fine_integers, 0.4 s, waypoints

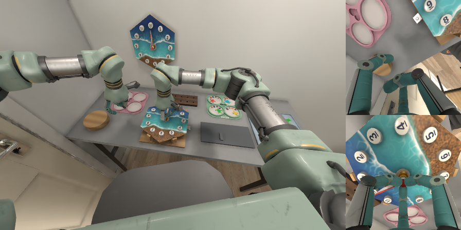R 502 -32 84, 0 0 -100, -18 98 0, 7, tips 0 -11 132, 10 5 132, -11 6 132. L 519 177 151, 10 16 -98, -49 -85 -19, 46, tips 0 -28 102, 28 -16 147, -28 -16 147. Base. Camera 104 -11 555, 64 -10 -76, -15 -99 0
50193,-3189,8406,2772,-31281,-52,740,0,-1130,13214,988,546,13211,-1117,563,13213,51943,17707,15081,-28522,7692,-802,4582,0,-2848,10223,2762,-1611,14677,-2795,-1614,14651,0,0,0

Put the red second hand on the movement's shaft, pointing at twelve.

50194,-3225,8387,2770,-31279,-49,503,0,-1229,13213,890,547,13211,-1016,563,13214,51948,17718,15075,-28516,7690,-802,4581,0,-2830,10179,2746,-1648,14669,-2787,-1687,14676,2,-10,-1
